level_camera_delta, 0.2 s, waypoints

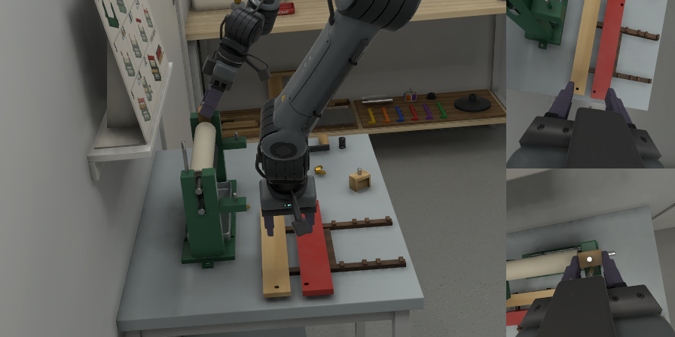R -164 672 1683, -49 87 -1, -1 0 100, 41. L 3 737 1234, -1 88 47, 100 0 1, 60. Base. Camera 1648, -4 45 89, 100 9 0

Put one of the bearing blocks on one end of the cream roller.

R501503500500500500490 L501500500 B500500500
